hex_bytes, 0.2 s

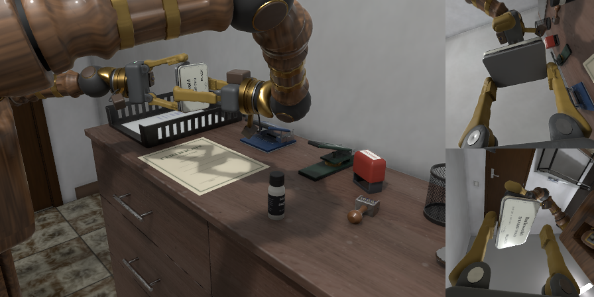R -63 213 830, -85 0 53, -53 0 -85, 82. L -92 213 877, 97 -1 -25, 1 100 0, 93. Camera 442, -1 38 92, 100 3 0

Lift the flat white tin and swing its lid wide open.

7FB8B176C6377F37F42DD800800800800800800333
